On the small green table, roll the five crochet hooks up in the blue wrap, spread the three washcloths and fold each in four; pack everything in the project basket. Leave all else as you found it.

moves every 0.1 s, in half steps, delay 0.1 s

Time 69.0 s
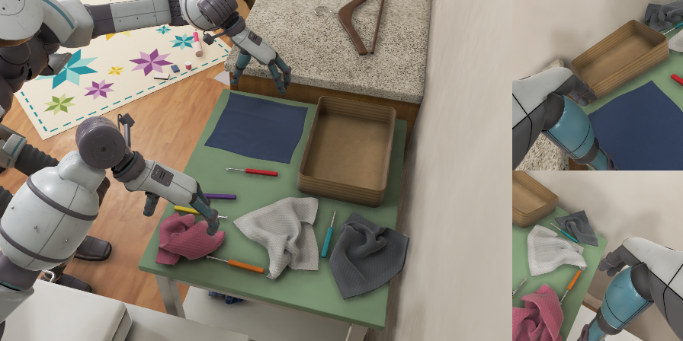C550 R459719401500600499597500476119t521486652i530630654m506630655e361727345 L502734531500600500403500523119t522514652i530370654m506370654e436734631

hold
R500502500
L500502500
Re493492499 Le495494503
Re488488499 Le491488505
R500500500e485484501 L500500500e488484504
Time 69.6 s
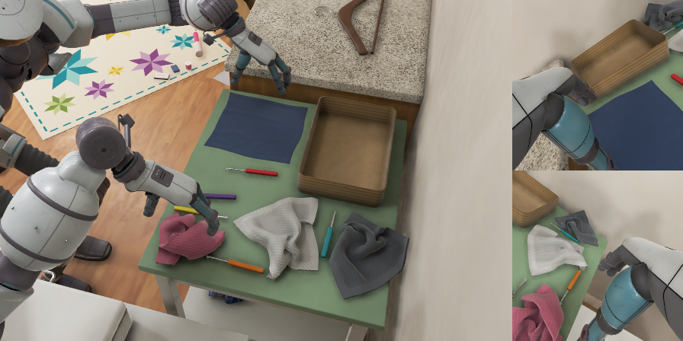C550 R459719401500600499597500477119t521486652i530630654m506630655e360727345 L502735531500600500403500523119t522514652i530370654m506370654e436734631

Re484484500 Le487484505
Re481480499 Le486480508
Re479478500 Le486478508
R500502500e479476500 Le483476507
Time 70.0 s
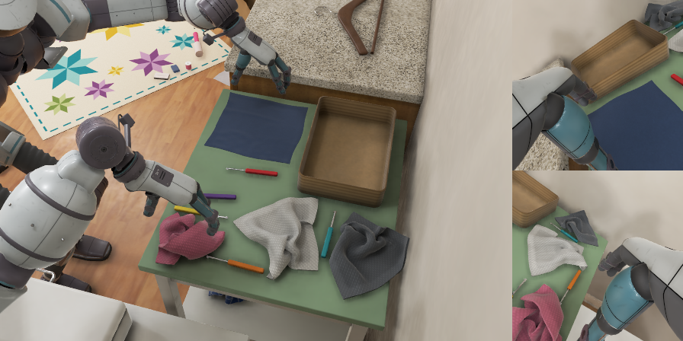C550 R459719401500600499597500477119t521486652i530630654m506630655e357723345 L502735531500600500403500523119t522514652i530370654m506370654e433730632

Re478474501 Le483474507
Re478472501 Le481474508
Re478470501 Le481472508
Re478470501 Le483470507
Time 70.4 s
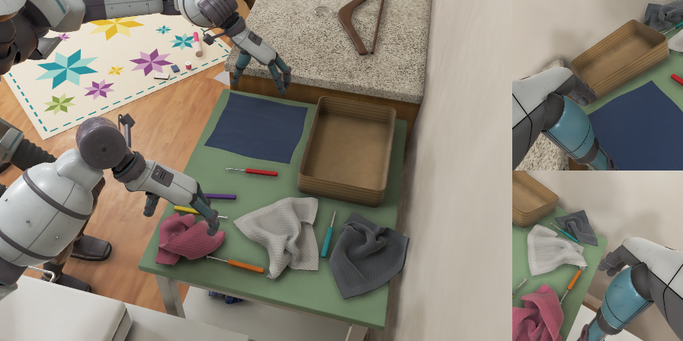C550 R459719401500600499597500477119t521486652i530630654m506630655e353718345 L502734531500600500403500523119t522514652i530370654m506370654e430725633

Re479470500 Le483470507
Re479470500 Le485472506
Re482472500 Le487474505
Re484472500 Le487474505
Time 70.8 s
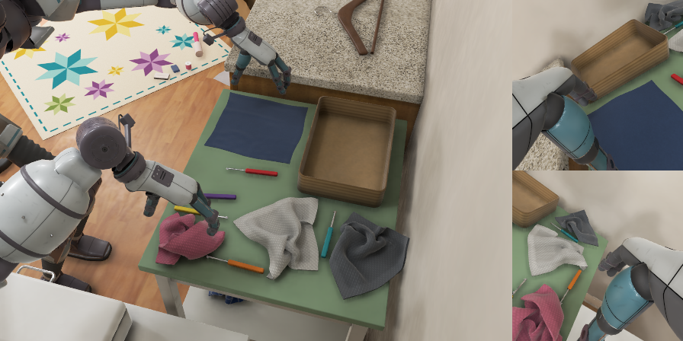C550 R459719401500600499597500477119t521486652i530630654m506630655e349711345 L502735531500600500403500523119t522514652i530370654m506370654e427719634

Re484474500 Le488474504
R500498500e487476500 L500498500e488476504
Re489480501 Le490480503
Re491482500 Le492484502
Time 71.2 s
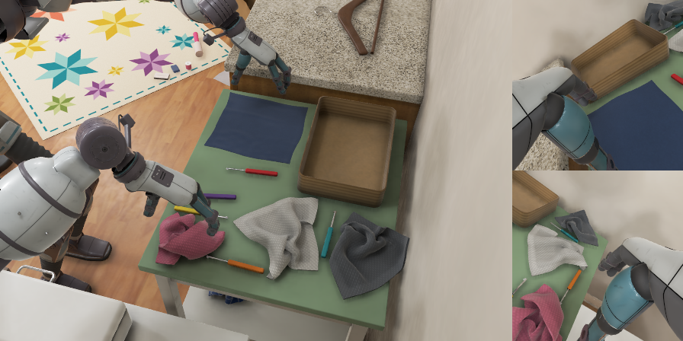C550 R459719401500600499597500477119t521486652i530630654m506630655e346706345 L502735531500600500403500523119t522514652i530370654m506370654e424713635

Re491486500 Le494488501
R500498500 L500496500
Re497492499 Le498492501
hold
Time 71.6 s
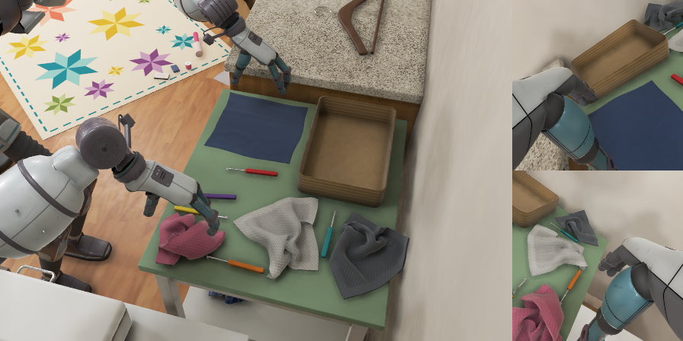C550 R459719401500600499597500477119t521486652i530630654m506630655e344702345 L502734531500600500403500523119t522514652i530370654m506370654e423710635

L500498500
hold
hold
hold
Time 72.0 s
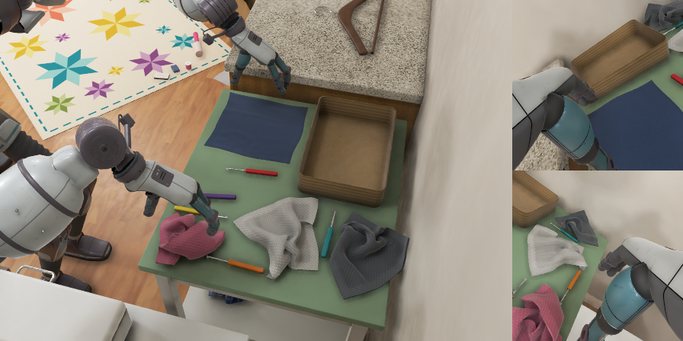C550 R459719401500600499597500477119t521486652i530630654m506630655e344702345 L502734531500600500403500523119t522514652i530370654m506370654e423710636

Li499500500m500503500
Li497500500m500524497
Li494500500m501558479
Li493500499m502567450
Lm502545446
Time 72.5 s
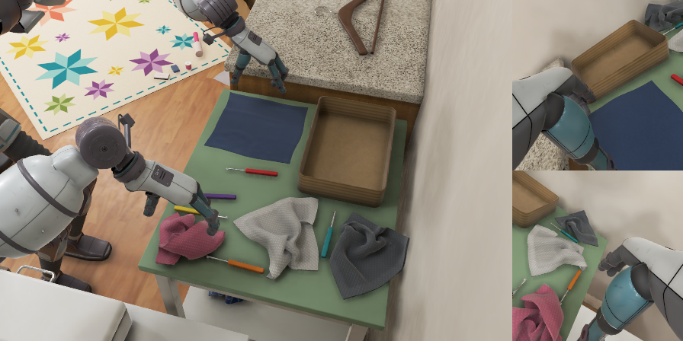C550 R459719401500600499597500477119t521486652i530630654m506630655e344702345 L502734531500600500403500523100t522514652i525371653m506415642e423710636

Lm502517463
hold
Lm500501495
Lt500499500i500501500m500500498
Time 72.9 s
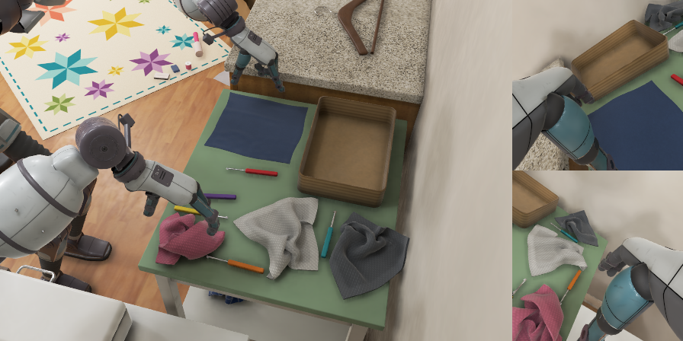C550 R459719401500600499597500477119t521486652i530630654m506630655e344702345 L502734531500600500403500523083t522514652i522374654m509446594e423710636

L501500497500502500500t500496501i500504500
L499502494500504500500t500493501i500507500
L498504488500510500500t500491501i500506499
L499504480500516500500t500490501i500506499
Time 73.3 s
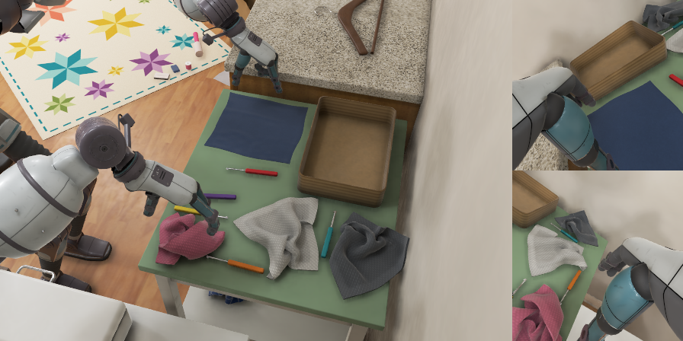C550 R459719401500600499597500477119t521486652i530630654m506630655e344702345 L501735530500600500403500525073t522508653i522383656m509446593e423710635

L498506474500520500500t499490500i499507499
L497506470500522500500t499489500i499509500
L497508468500524500500t500489500i500510496
L497506468498526501500t500491498i501510490
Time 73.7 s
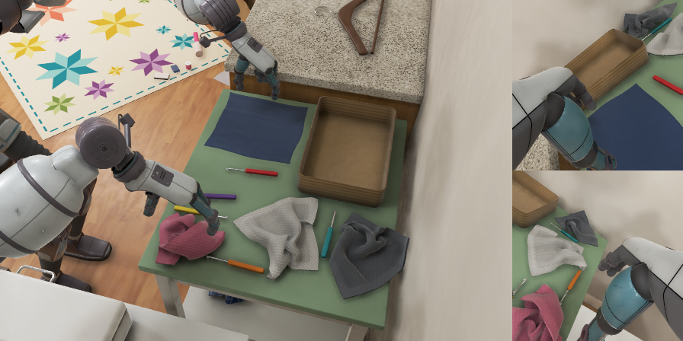C550 R459719401500600499597500477119t521486652i530630654m506630655e344702345 L501736524500600501408500539055t521495653i521393655m509446593e424711633

L497506468498526501500t501491492i502510485
L499506469497526499500t502490486i503509485
L499508469500524500500t502490482i502509490
L497508468500524500500t502493487i502509496
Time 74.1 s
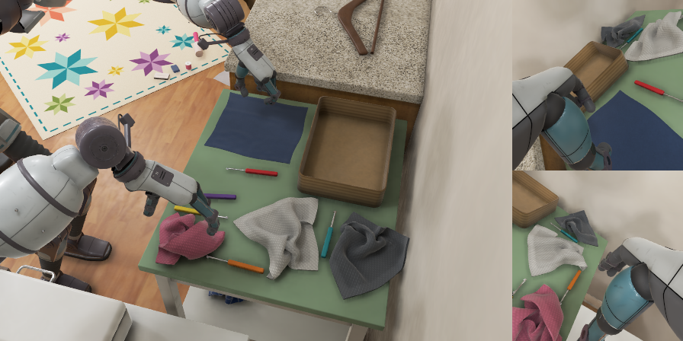C550 R459719401500600499597500477119t521486652i530630654m506630655e344702345 L500737518500600500417500556034t523481643i524408637m509446593e426712631

L496506466498526501500t501493493
L498508467498526501500t500492498i501505500
L497508470500524500500t500496501i500501500e512498484
L497508468499524498500t500498500i500505498m500500498
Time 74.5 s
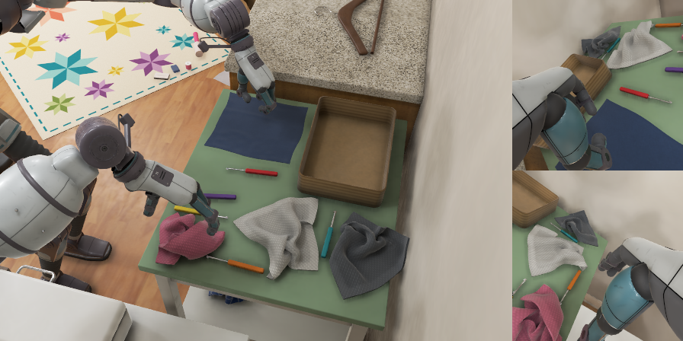C550 R459719401500600499597500477119t521486652i530630654m506630655e344702345 L500739511500600500428500569022t524473633i526416635m509446593e428714627

L497506468497526499500i500501500m499500500
L497508468498526501500t500497500m500500501
L499508469500524500500t500498499i500501500m500500501
L498508467500524500500t500491497i501508497m501500497
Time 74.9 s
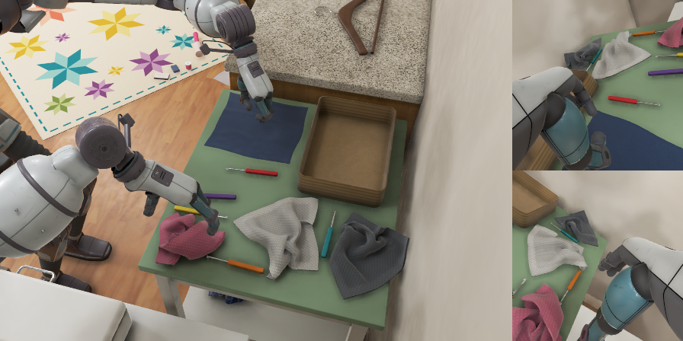C550 R459719401500600499597500477119t521486652i530630654m506630655e344702345 L499741504500600500444500583017t524469633i526418635m508446593e431714623

L497506468500524500500t500499500i500499500m501500500
L496506466500526500500t500500501m500500501
L497508468500526500500t500502502i499495502
L497508468498524501500
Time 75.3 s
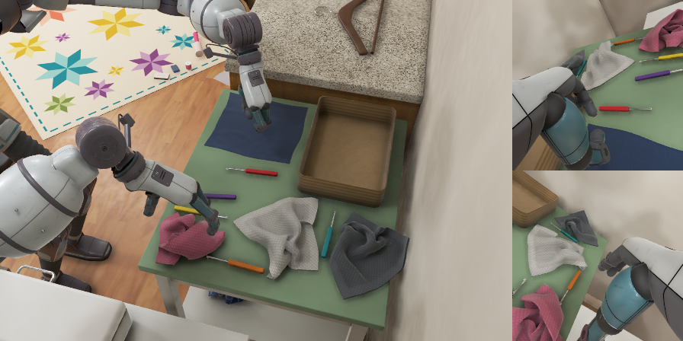C550 R459719401500600499597500477119t521486652i530630654m506630655e344702345 L499742497501600500460500592014t524466633i526418635m509446593e434715616

L497508470500524500500
L498508471500526500500
L499510473500526500500
L498510476500526500500
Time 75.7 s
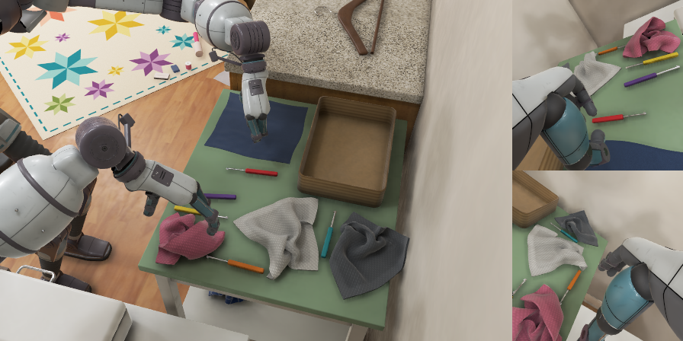C550 R459719401500600499597500477119t521486652i530630654m506630655e344702345 L498744490500600500478500598015t524466634i526417635m509446593e437716610

L498520471500524500500
L500536466500522500500
L499550464501524502500
L499554469500524500500e507514462
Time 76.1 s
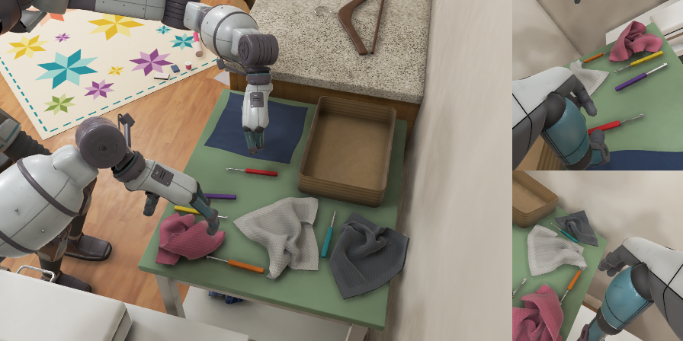C550 R459719401500600499597500477119t521486652i530630654m506630655e344702345 L498750484500600500496500600015t524466634i526417635m509446593e440718602

L500552475500522500500
L502544478500520500500
L500534484500516500500
L499522489500510500500
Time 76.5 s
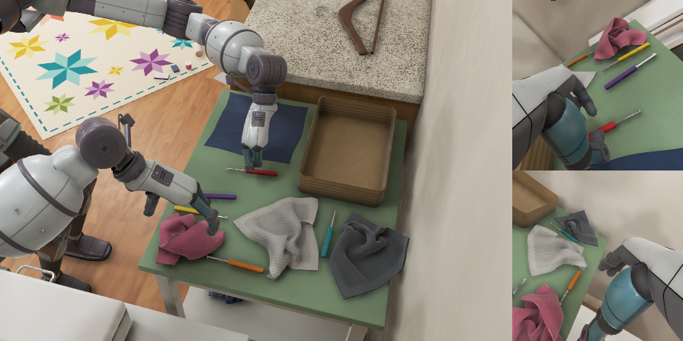C550 R459719401500600499597500477119t521486652i530630654m506630655e344702345 L498760478500600500512500599015t524466634i526417635m509446593e441722594

L500512496500504500500
hold
hold
hold
L500504500
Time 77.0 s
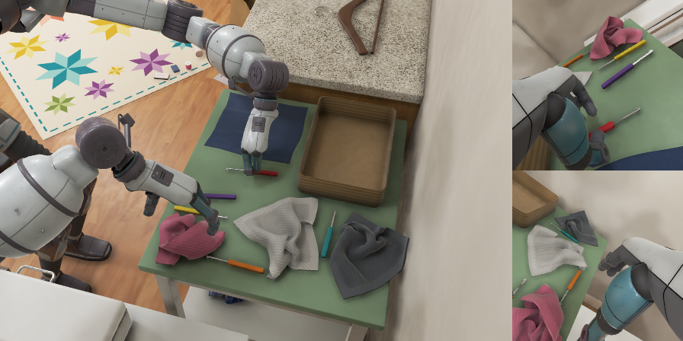C550 R459719401500600499597500477119t521486652i530630654m506630655e344702345 L498762477500600500515500599015t524466634i526417635m509446593e441723592

L500508500
L500510500
L500510500
L500512500
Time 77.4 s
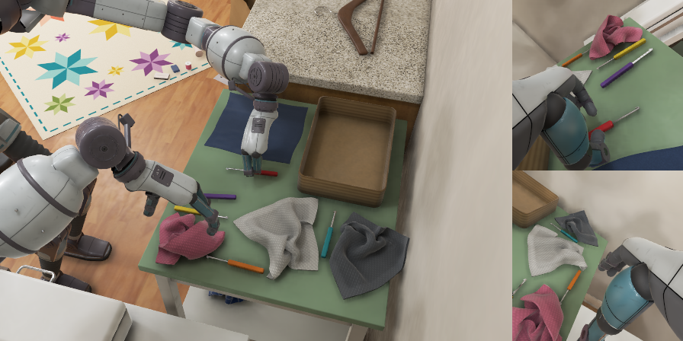C550 R459719401500600499597500477119t521486652i530630654m506630655e344702345 L498764477500600500515500599015t524466634i526417635m509446593e441723592

L500512500
L500512500
L500510500
L500510500
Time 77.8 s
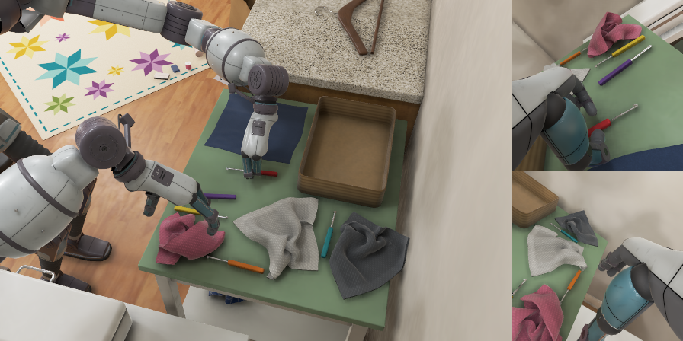C550 R459719401500600499597500477119t521486652i530630654m506630655e344702345 L498766477500600500515500599015t524466634i526417635m509446593e440725592

L500512500
L500512500
L500512500
L500512500
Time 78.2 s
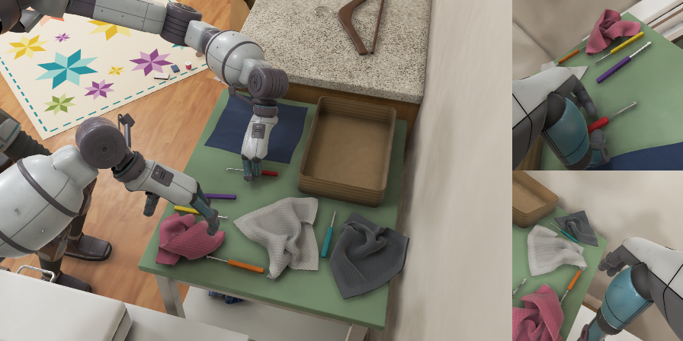C550 R459719401500600499597500477119t521486652i530630654m506630655e344702345 L498768477500600500515500599015t524466634i526417635m509446593e440726592

L498512501
L500510500
L500510500
L500500500
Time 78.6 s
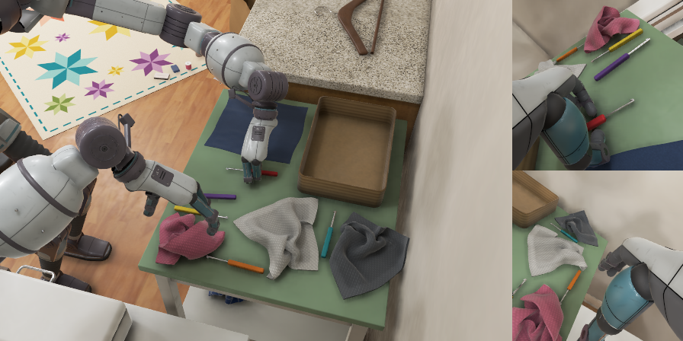C550 R459719401500600499597500477119t521486652i530630654m506630655e344702345 L498771477500600500515500599014t524466634i526417635m509446593e439727592

hold
hold
hold
hold
